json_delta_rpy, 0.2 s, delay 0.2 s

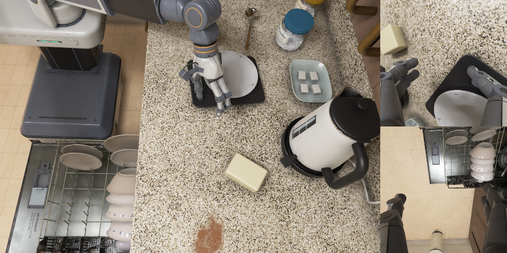R 640 20 978, 0 0 -100, 0 100 0, 126, tips 0 -75 146, 12 74 147, -12 74 147. L 457 671 968, 43 18 -88, -71 -54 -46, 83, tips 0 50 145, 12 -51 146, -12 -51 147. Camera 837 566 1660, -40 7 -91, -1 100 7

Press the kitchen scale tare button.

{"left": {"position": {"x": 0.9, "y": 0.5, "z": 1.9}, "grip": 0.70, "thumb": {"thumb_x": 0.0, "thumb_y": 1.9, "thumb_z": -0.4}}}
